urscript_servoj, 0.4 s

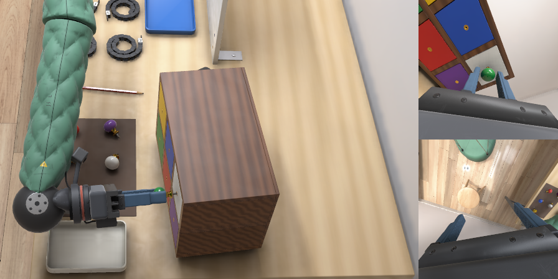R joints 107 27 -85 122 -71 93 -84, 541 48 400, 0 0 -100, 0 100 0, 110. L joints 83 39 -106 80 3 -103 -16, 985 461 165, 47 88 0, 55 -29 78, 36. Torso joints 677. Camera 1497 42 1222, -42 43 -80, 61 79 10
servoj([1.8667, 0.4674, -1.4757, 2.1271, -1.2340, 1.6232, -1.4615]) # right
rq_move(0) # right
servoj([1.4414, 0.6829, -1.8541, 1.3887, 0.0461, -1.7993, -0.2851]) # left
rq_move(170) # left
set_torso([0.677])

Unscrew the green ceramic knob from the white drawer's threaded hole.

servoj([1.4974, 0.6694, -1.9499, 1.3900, 0.1137, -1.7933, -0.6424]) # left
rq_move(196) # left
